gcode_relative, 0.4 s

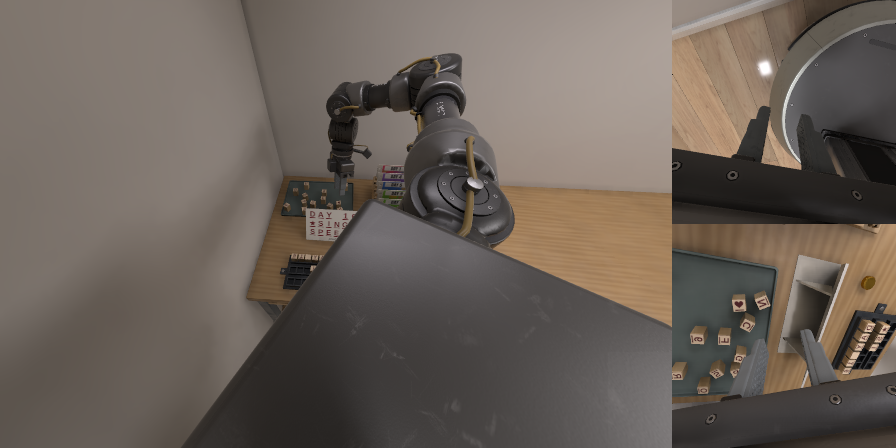R 392 -570 1007, -7 21 -97, -78 59 19, 36. L 73 254 480, 0 0 -100, 0 -100 0, 30. Base. Head -58 53. Camera 89 -64 1572, 32 -51 -80, -85 -53 0

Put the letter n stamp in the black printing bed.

T1 G91 G1 X2.5 Y-9.6 Z-63.9 A1.3 B0.5 C2.8 S35.8
